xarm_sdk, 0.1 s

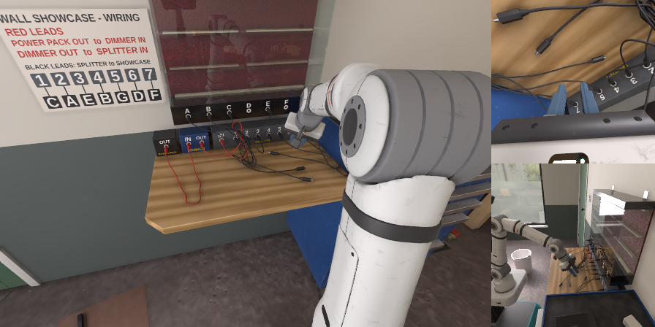R 640 -109 96, 54 -6 -84, 43 88 21, 23. Base. Camera 10 140 480, 80 -9 -59, -11 -99 0
arm.set_servo_cartesian([640.1, -109.5, 96.4, 166.0, 30.1, 147.0])
arm.set_gripper_position(175)
base.move(0.0, 0.0, 0.0)

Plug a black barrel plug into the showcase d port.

arm.set_servo_cartesian([621.4, -112.9, 88.3, 169.9, 30.3, 131.3])
base.move(-0.1, 0.0, 0.0)
